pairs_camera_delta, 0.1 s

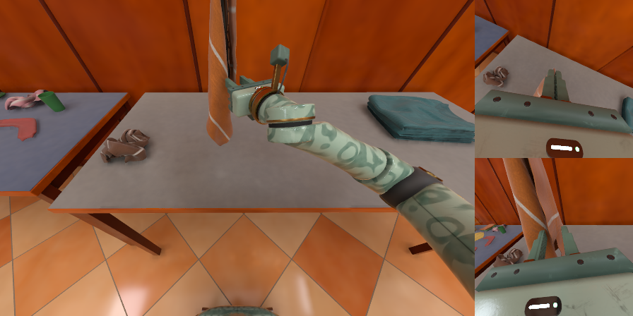R -3 -191 401, -44 -64 63, 90 -32 30, 30. L -24 -360 213, -22 -22 95, 97 -19 17, 2. Base. Head 0 48. Camera 1215, 0 -67 -74

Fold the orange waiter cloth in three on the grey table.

R: position x=+0 y=+0 z=+0 | L: position x=+0 y=+0 z=+0 rotation rx=+0.0 ry=-0.1 rz=+0.0 grip=-2 | base forward=+0 left=+0 turn_left=+0.0
